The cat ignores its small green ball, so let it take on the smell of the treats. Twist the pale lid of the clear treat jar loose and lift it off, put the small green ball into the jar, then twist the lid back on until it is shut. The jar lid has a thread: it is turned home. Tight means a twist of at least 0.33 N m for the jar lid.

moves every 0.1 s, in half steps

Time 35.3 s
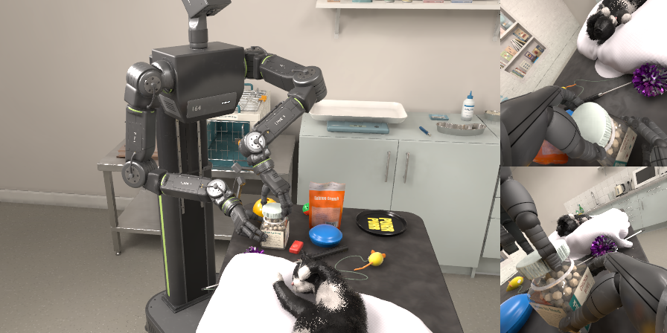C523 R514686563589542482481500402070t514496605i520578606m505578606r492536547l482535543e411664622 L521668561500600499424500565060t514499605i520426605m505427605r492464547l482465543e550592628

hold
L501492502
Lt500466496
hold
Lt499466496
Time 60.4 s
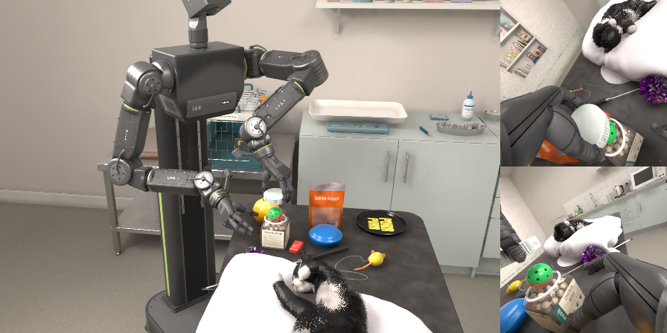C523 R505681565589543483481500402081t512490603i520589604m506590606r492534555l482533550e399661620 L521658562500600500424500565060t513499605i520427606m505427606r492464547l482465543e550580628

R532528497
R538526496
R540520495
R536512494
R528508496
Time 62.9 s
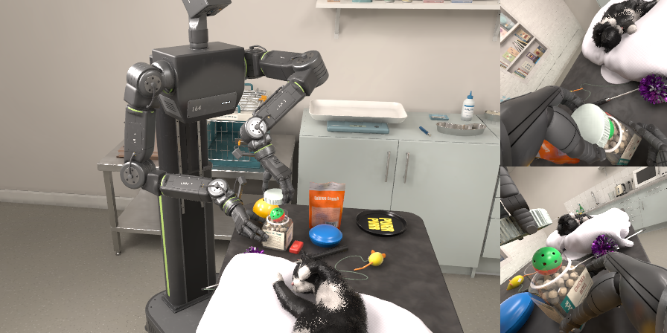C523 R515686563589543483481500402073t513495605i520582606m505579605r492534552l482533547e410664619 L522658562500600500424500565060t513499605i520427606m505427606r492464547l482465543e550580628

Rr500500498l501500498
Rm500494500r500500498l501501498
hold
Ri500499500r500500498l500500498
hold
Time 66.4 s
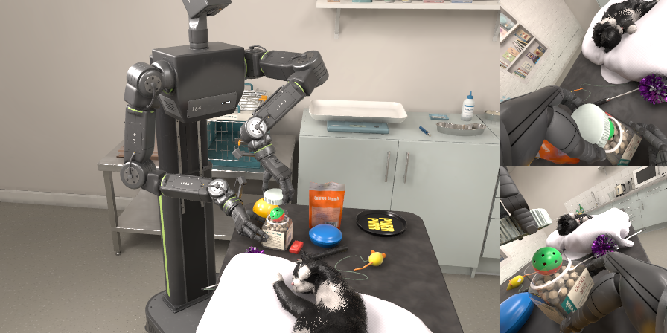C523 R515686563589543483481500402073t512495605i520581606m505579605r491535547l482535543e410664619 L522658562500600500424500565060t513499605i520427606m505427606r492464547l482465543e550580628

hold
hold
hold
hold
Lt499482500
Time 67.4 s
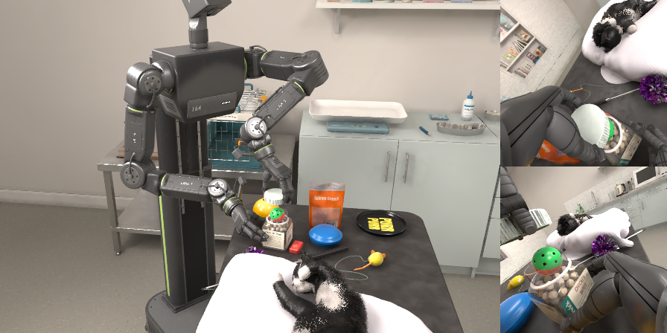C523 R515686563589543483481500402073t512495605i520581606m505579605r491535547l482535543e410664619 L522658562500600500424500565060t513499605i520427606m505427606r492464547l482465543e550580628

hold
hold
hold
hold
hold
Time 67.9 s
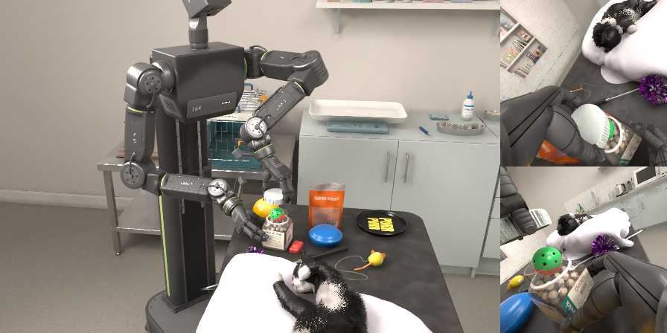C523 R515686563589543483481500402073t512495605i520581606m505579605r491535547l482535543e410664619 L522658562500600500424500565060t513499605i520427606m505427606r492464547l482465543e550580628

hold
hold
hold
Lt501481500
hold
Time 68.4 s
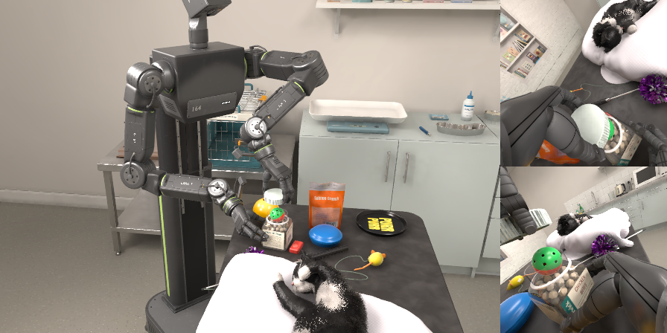C523 R515686563589543483481500402073t512495605i520581606m505579605r491535547l482535543e410664619 L522658562500600500424500565060t513499605i520427606m505427606r492464547l482465543e550580628

hold
hold
hold
hold
hold
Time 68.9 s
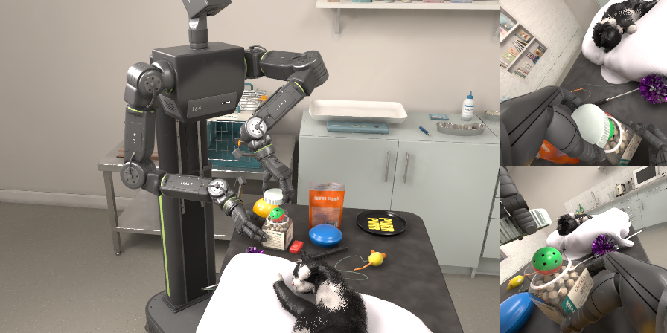C523 R515686563589543483481500402073t512495605i520581606m505579605r491535547l482535543e410664619 L522658562500600500424500565060t513499605i520427606m505427606r492464547l482465543e550580628

hold
hold
hold
hold
hold
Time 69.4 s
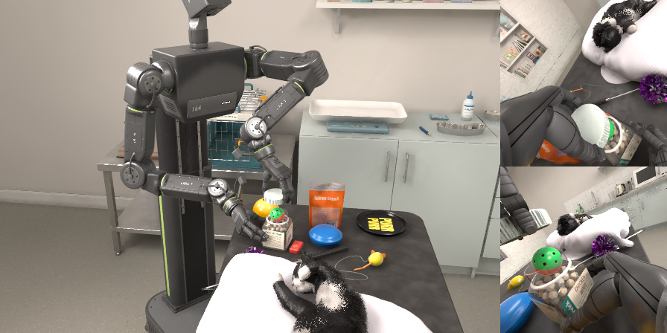C523 R515686563589543483481500402073t512495605i520581606m505579605r491535547l482535543e410664619 L522658562500600500424500565060t513499605i520427606m505427606r492464547l482465543e550580628

hold
hold
hold
hold
hold
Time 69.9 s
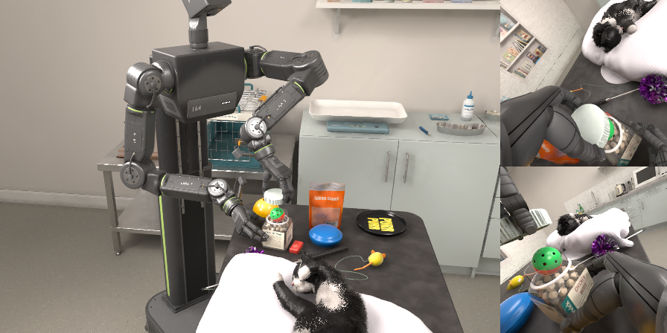C523 R515686563589543483481500402073t512495605i520581606m505579605r491535547l482535543e410664619 L522658562500600500424500565060t513499605i520427606m505427606r492464547l482465543e550580628

hold
Rt501507501r500501499
hold
hold
hold
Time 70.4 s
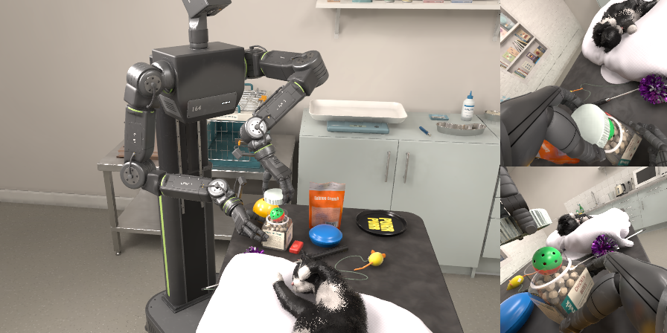C523 R515686563589543483481500402073t513495604i520581606m505579605r492536547l482535543e410664619 L522658562500600500424500565060t513499605i520427606m505427606r492464547l482465543e550580628

hold
hold
hold
hold
hold
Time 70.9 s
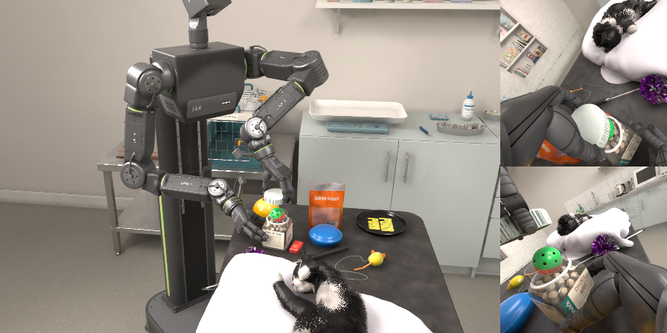C523 R515686563589543483481500402073t513495604i520581606m505579605r492536547l482535543e410664619 L522658562500600500424500565060t513499605i520427606m505427606r492464547l482465543e550580628

hold
hold
hold
hold
hold
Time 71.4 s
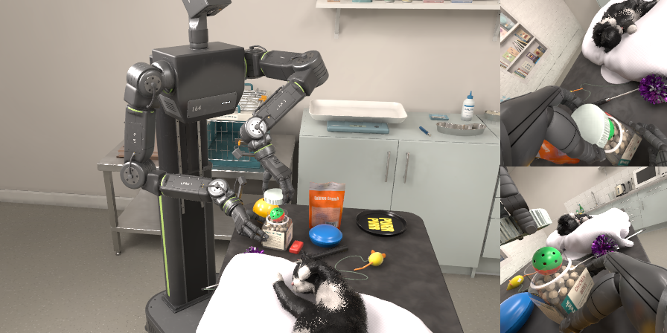C523 R515686563589543483481500402073t513495604i520581606m505579605r492536547l482535543e410664619 L522658562500600500424500565060t513499605i520427606m505427606r492464547l482465543e550580628

hold
hold
hold
hold
Rt499507501m500493500
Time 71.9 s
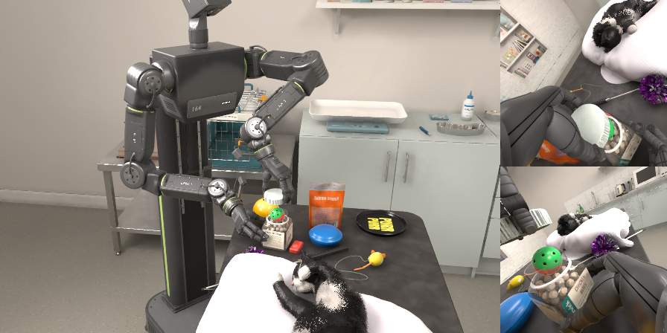C523 R515686563589543483481500402073t513495604i520581606m505579605r492536547l482535543e410664619 L522658562500600500424500565060t513499605i520427606m505427606r492464547l482465543e550580628

hold
hold
hold
hold
hold
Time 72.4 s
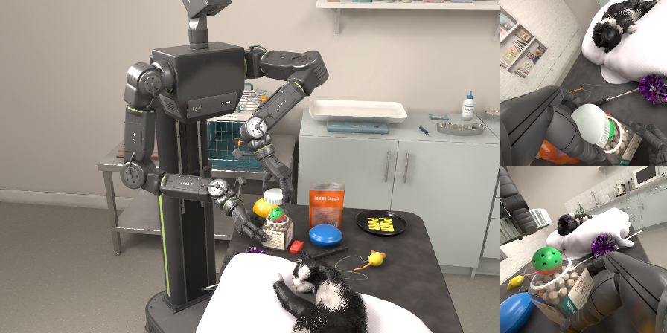C523 R515686563589543483481500402073t512495604i520581606m505578605r492536547l482535543e410664619 L522658562500600500424500565060t513499605i520427606m505427606r492464547l482465543e550580628

hold
hold
hold
hold
hold
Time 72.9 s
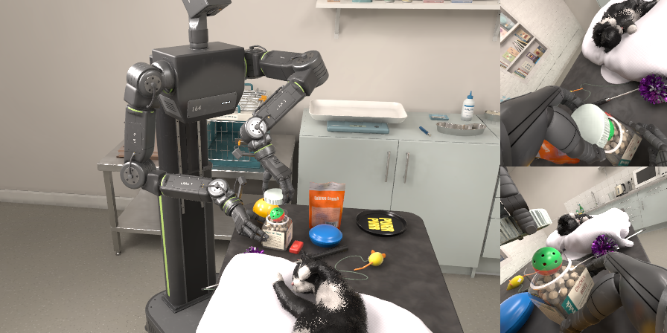C523 R515686563589543483481500402073t512495604i520581606m505578605r492536547l482535543e410664619 L522658562500600500424500565060t513499605i520427606m505427606r492464547l482465543e550580628

hold
hold
Rt501508502
hold
hold
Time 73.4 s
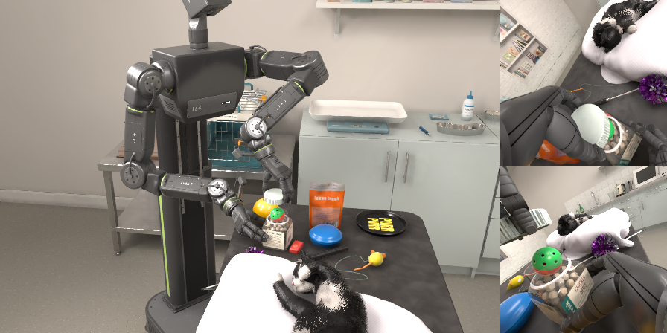C523 R515686563589543483481500402073t512495605i520581606m505578605r492536547l482535543e410664619 L522658562500600500424500565060t513499605i520427606m505427606r492464547l482465543e550580628

hold
hold
hold
hold
hold
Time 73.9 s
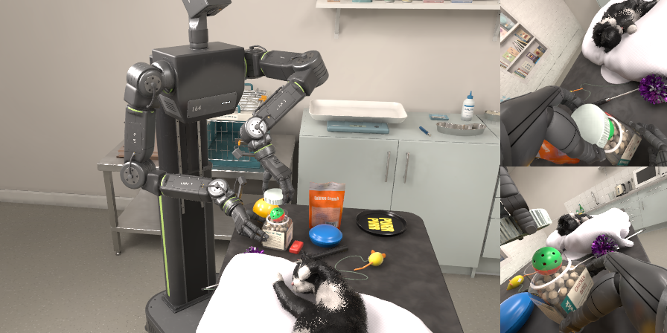C523 R515686563589543483481500402073t513495605i520581606m506578605r492536547l482535543e410664619 L522658562500600500424500565060t513499605i520427606m505427606r492464547l482465543e550580628

hold
hold
hold
hold
hold
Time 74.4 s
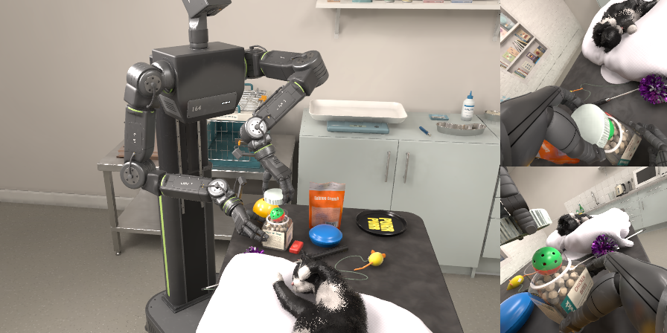C523 R515686563589543483481500402073t513495605i520581606m506578605r492536547l482535543e410664619 L522658562500600500424500565060t513499605i520427606m505427606r492464547l482465543e550580628

hold
hold
hold
hold
hold
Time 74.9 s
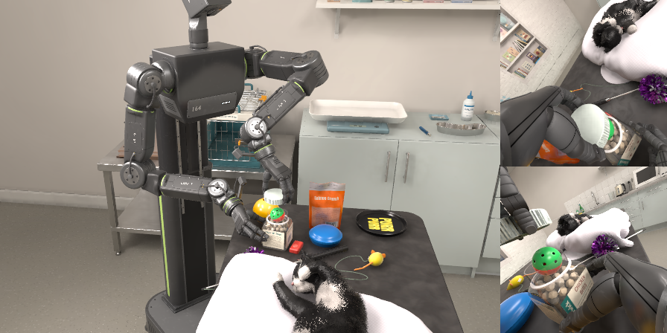C523 R515686563589543483481500402073t513495605i520581606m506578605r492536547l482535543e410664619 L522658562500600500424500565060t513499605i520427606m505427606r492464547l482465543e550580628

hold
hold
hold
hold
Rt499508501i500499500
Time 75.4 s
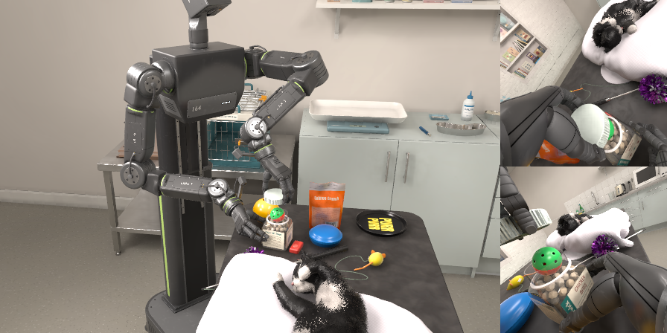C523 R515686563589543483481500402073t513495605i520581606m506578605r492536547l482535543e410664619 L522658562500600500424500565060t513499605i520427606m505427606r492464547l482465543e550580628

hold
hold
hold
hold
hold
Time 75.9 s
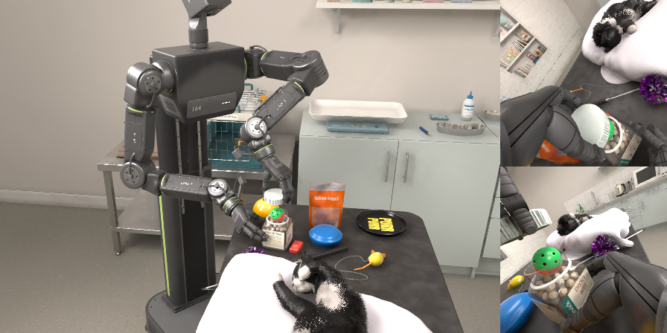C523 R515686563589543483481500402072t512495604i520581606m506579605r492536547l482535543e410664619 L522658562500600500424500565060t513499605i520427606m505427606r492464547l482465543e550580628

Lt501481500i500507500
hold
hold
hold
hold
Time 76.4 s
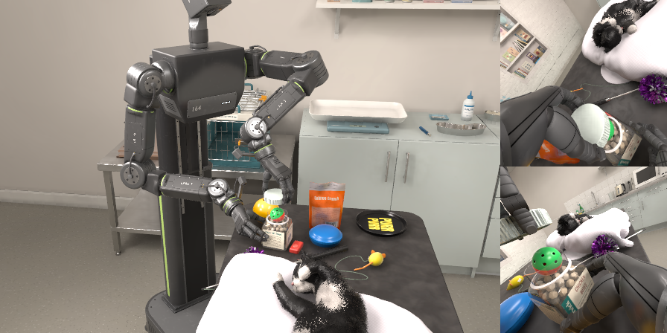C523 R515686563589543483481500402072t512495604i520581606m506579605r492536547l482535543e410664619 L522658562500600500424500565060t513499605i520427606m505427606r492464547l482465543e550580628

hold
hold
hold
hold
hold
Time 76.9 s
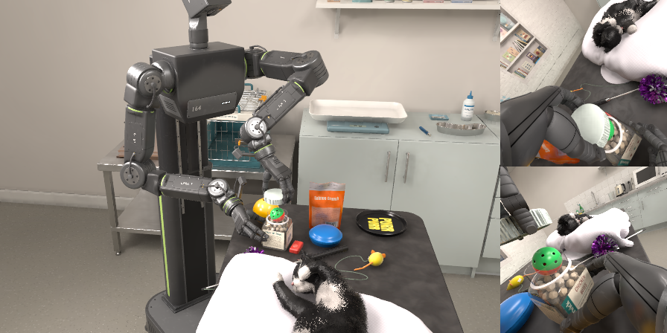C523 R515686563589543483481500402072t512495604i520581606m506579605r492536547l482535543e410664619 L522658562500600500424500565060t513499605i520427606m505427606r492464547l482465543e550580628

hold
hold
hold
hold
hold
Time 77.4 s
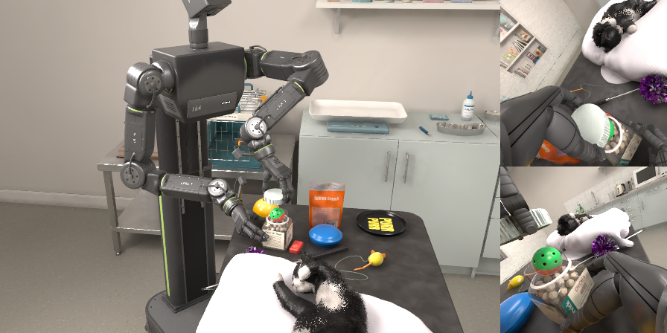C523 R515686563589543483481500402072t512495604i520581606m506579605r492536547l482535543e410664619 L522658562500600500424500565060t513499605i520427606m505427606r492464547l482465543e550580628

hold
hold
hold
hold
hold
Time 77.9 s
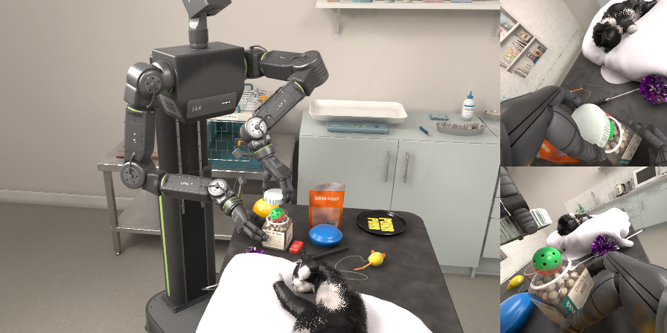C523 R515686563589543483481500402072t512495604i520581606m506579605r492536547l482535543e410664619 L522658562500600500424500565060t513499605i520427606m505427606r492464547l482465543e550580628

hold
Rt501508501
hold
hold
hold
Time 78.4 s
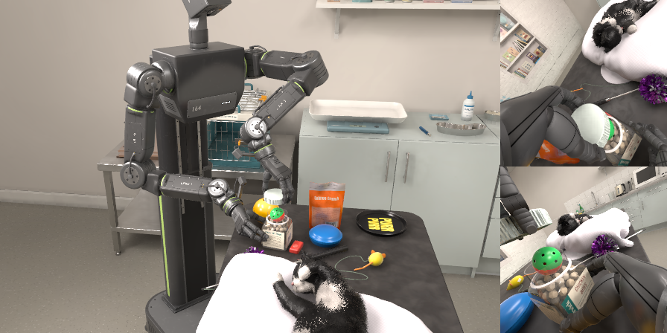C523 R515686563589543483481500402072t513495604i520581606m506579605r492536547l482535543e410664619 L522658562500600500424500565060t513499605i520427606m505427606r492464547l482465543e550580628

hold
hold
hold
hold
hold
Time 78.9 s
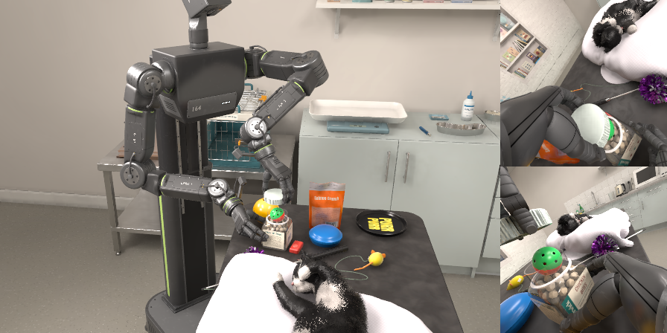C523 R515686563589543483481500402072t513495604i520581606m506579605r492536547l482535543e410664619 L522658562500600500424500565060t513499605i520427606m505427606r492464547l482465543e550580628

hold
hold
hold
hold
Rt500505501m500496500
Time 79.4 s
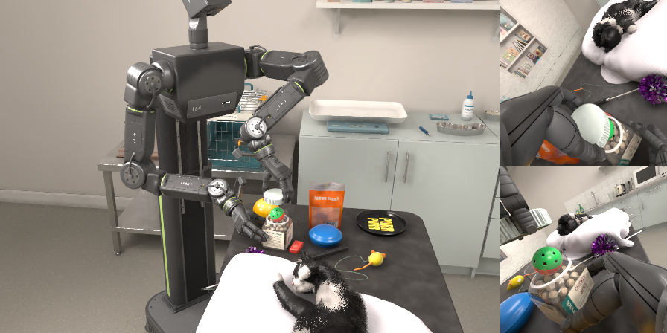C523 R515686563589543483481500402072t513495604i520581606m506579605r492536547l482535543e410664619 L522658562500600500424500565060t513499605i520427606m505427606r492464547l482465543e550580628

Rt500501500m500499500
Rt500499500i500501500m500501500
Rt500498500i500502500m500502500
Rt500498500i500503500m500502500
Rt500498500i500503500m500503500
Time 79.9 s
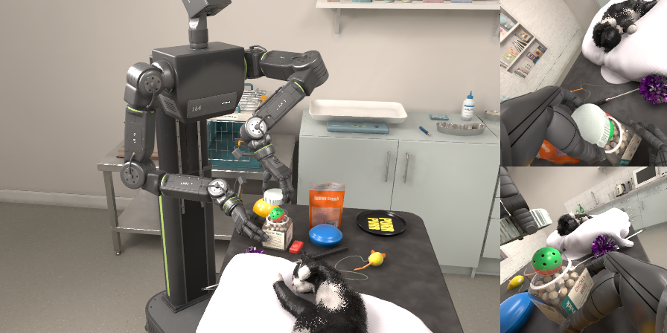C523 R515686563589543483481500402078t512492604i520584606m506581605r492536547l482535543e410664619 L522658562500600500424500565060t513499605i520427606m505427606r492464547l482465543e550580628

Rt500496499i500503499m500509500r500499502l500499502 Lt502481500i498508500
Rt500497499i500503499r500499503
Ri500503499r500498506l501498504
Ri500502499l500499503
Rt501500500i500502499r500500503l500500503
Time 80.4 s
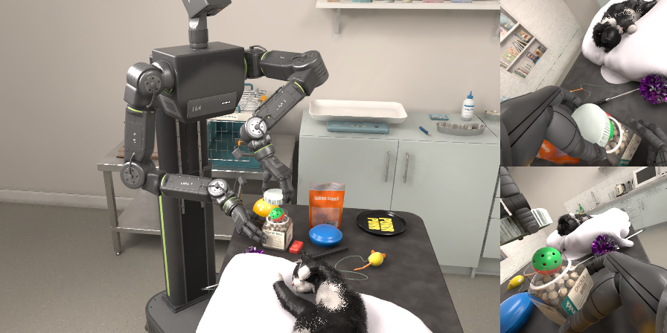C523 R515686563589543483481500402081t512489603i520588605m506590605r492534553l482534547e410664619 L522658562500600500424500565060t515499605i520427606m505427606r492464547l482465543e550580628

R501498502499502498500r500500502l500500502
R501500502499504498500i500501500r500500502 Lt499481499
R502500501500510500500
R505498503500512500500r500500501l500500501
R509498502500514500500
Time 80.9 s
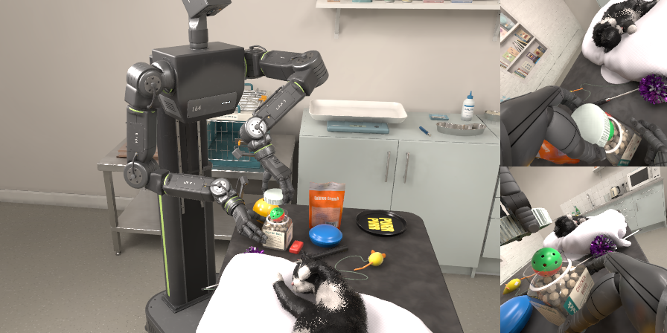C523 R515686563588542478475500403081t513489603i520589604m506590605r492534555l482533549e412664622 L522658562500600500424500565060t514499605i520427606m505427606r492464547l482465543e550580628

R507498502498514501500
R507500502498512501500
hold
Rl501499500
L499498502
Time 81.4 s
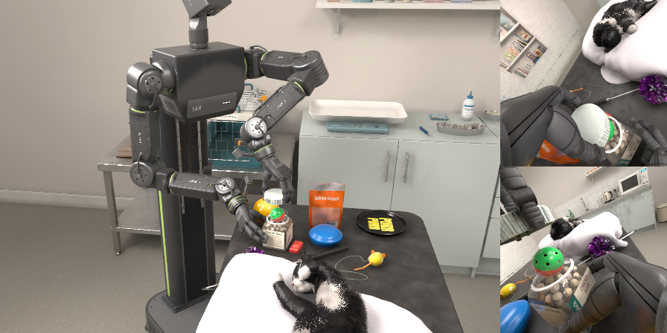C523 R517686563586542472469499405081t513489603i520589604m506590605r492534555l482533550e416665625 L522658562500600500424500565060t514499605i520427606m505427606r492464547l482465543e550580628

hold
Rt499509502i500496501m500496500r500500501
Rt499510501i500495501m500495500 Lt499482500i500508499
Ri500495501
Rt500500501i500500501m500495500
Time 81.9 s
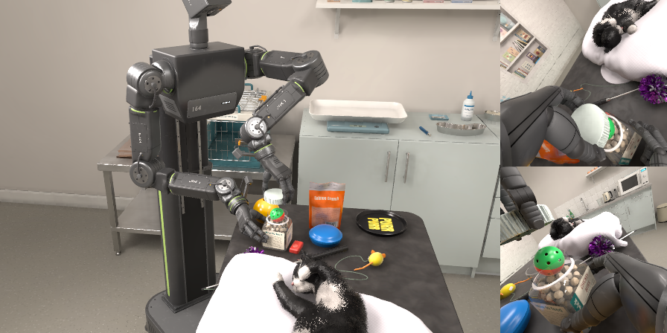C523 R517687563586542472469499405076t512497604i520585605m506585605r492534556l482533550e416665625 L522658562500600500424500565060t513499605i520427605m505427606r492464547l482465543e550580628

Rm500495500
hold
Rm500495500
Rt500504501i500498501m500499500
Rt500509502i500495501m500498500r500500498l500500499
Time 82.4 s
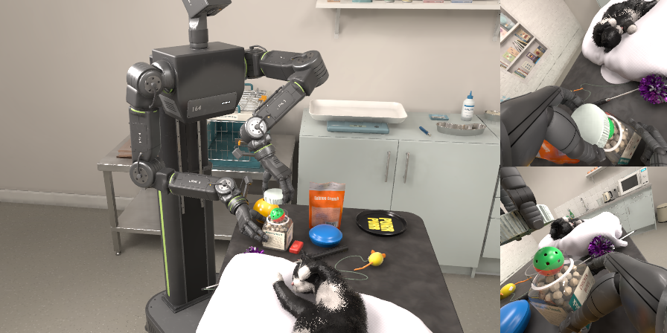C523 R517686563586542472469499405078t513494604i520586605m506581605r492534556l482533550e416665625 L522658562500600500424500565060t513499605i520427605m505427606r492464547l482465543e550580628

Rt500512502i500494501m500497500l500500498
Rt500511502m500496500r500500497
Rm500495500l501500498
Rt500508501r500500498l501500498
Ri500497501r500500498
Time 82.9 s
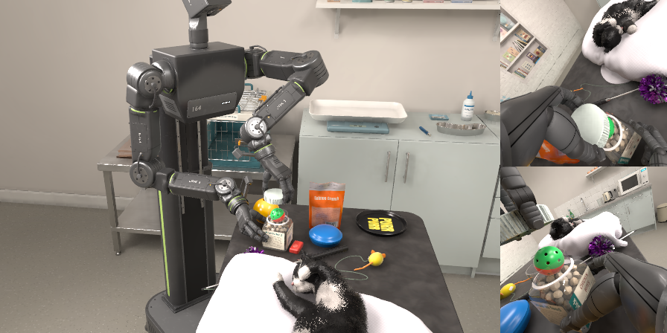C523 R517687563586542472469499405073t513497605i520584605m506581605r492534552l483533547e416665625 L522658562500600500424500565060t513499605i520427605m505427606r492464547l482465543e550580628

hold
Rt499507501r500500498l500500498
hold
hold
Ri500496501r500500498l500501499
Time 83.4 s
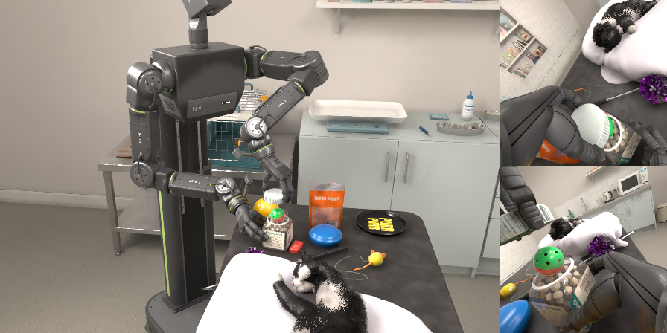C523 R517686563586542472469499405074t512497605i520584605m506581605r492534550l483533545e416665625 L522658562500600500424500565060t513499605i520427605m505427606r492464547l482465543e550580628

Lt501481500i498507500m500510498
hold
hold
Rr500501499l500501499
hold
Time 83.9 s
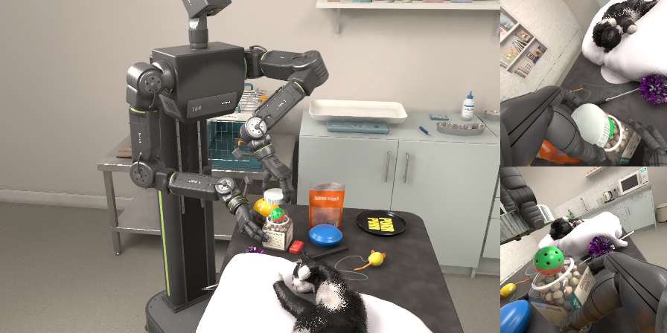C523 R517686563586542472469499405073t512497605i520584605m506581605r492534548l482534543e416665625 L522658562500600500424500565060t513499605i520427605m505427605r492464547l482465543e550580628

hold
hold
Rr499501499
hold
hold
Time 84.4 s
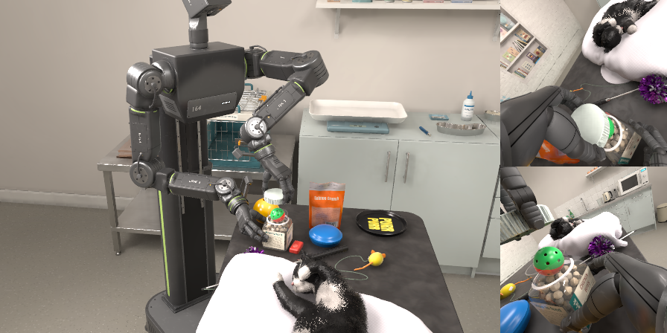C523 R517686563586542472469499405073t512497605i520584605m506581605r491535547l482535543e416665625 L522658562500600500424500565060t513499605i520427605m505427605r492464547l482465543e550580628

hold
hold
hold
hold
hold
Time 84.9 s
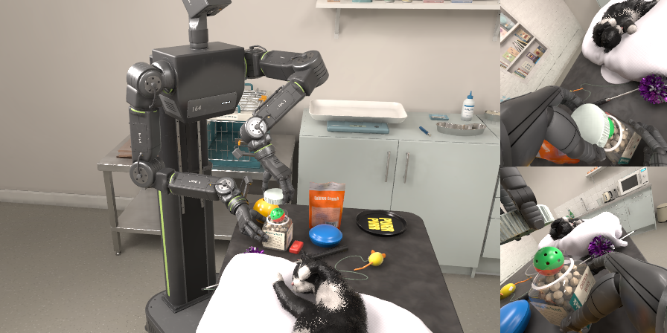C523 R517686563586542472469499405073t512497605i520584605m506581605r491535547l482535543e416665625 L522658562500600500424500565060t513499605i520427605m505427605r492464547l482465543e550580628

hold
hold
hold
hold
hold
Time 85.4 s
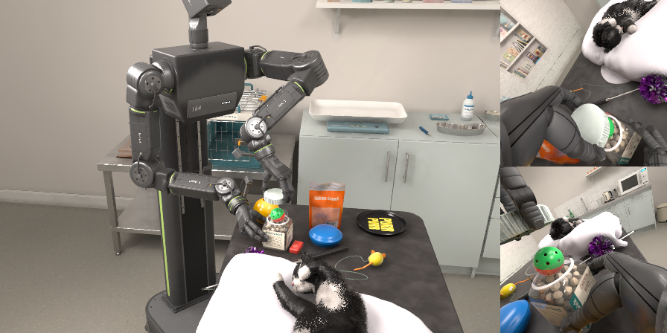C523 R517686563586542472469499405073t512497605i520584605m506581605r491535547l482535543e416665625 L522658562500600500424500565060t513499605i520427605m505427605r492464547l482465543e550580628

hold
hold
hold
hold
hold
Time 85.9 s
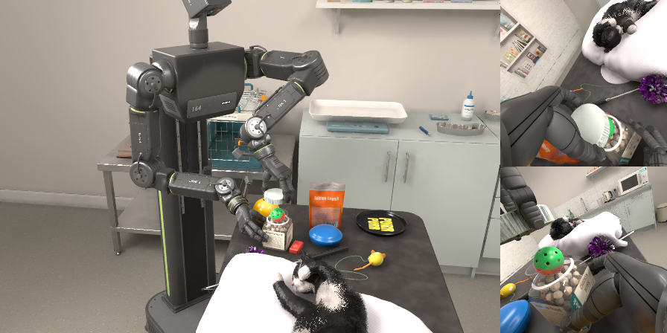C523 R517686563586542472469499405073t512497605i520584605m506581605r491535547l482535543e416665625 L522658562500600500424500565060t513499605i520427605m505427605r492464547l482465543e550580628

hold
hold
Lt499481500i500508500
hold
hold
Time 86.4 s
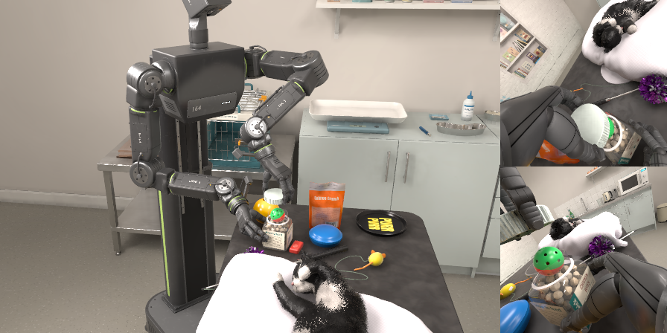C523 R517686563586542472469499405073t512497605i520584605m506581605r491535547l482535543e416665625 L522658562500600500424500565060t512499605i520427605m505427605r492464547l482465543e550580628

hold
hold
hold
hold
hold
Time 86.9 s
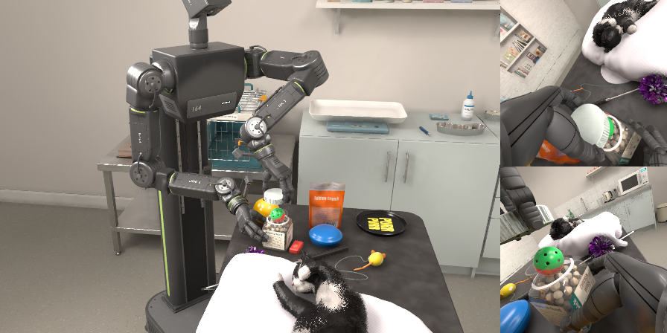C523 R517686563586542472469499405073t512497605i520584605m506581605r491535547l482535543e416665625 L522658562500600500424500565060t512499605i520427605m505426605r492464547l482465543e550580628

Lt501481500i498507500
hold
hold
hold
hold
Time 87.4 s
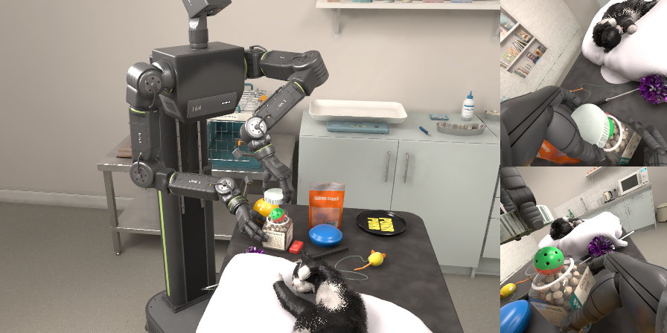C523 R517686563586542472469499405073t512497605i520584605m506581605r491535547l482535543e416665625 L522658562500600500424500565060t513499605i519427605m505426605r492464547l482465543e550580628

hold
hold
hold
hold
hold
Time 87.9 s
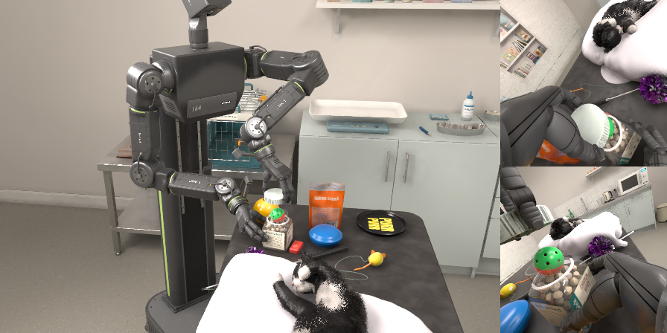C523 R517686563586542472469499405073t512497605i520584605m506581605r491535547l482535543e416665625 L522658562500600500424500565060t513499605i519427605m505426605r492464547l482465543e550580628

hold
hold
hold
hold
hold
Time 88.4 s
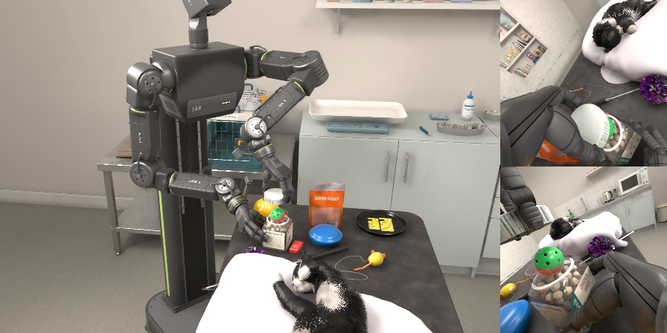C523 R517686563586542472469499405073t512497605i520584605m506581605r491535547l482535543e416665625 L522658562500600500424500565060t513499605i519427605m505426605r492464547l482465543e550580628

hold
hold
hold
hold
hold
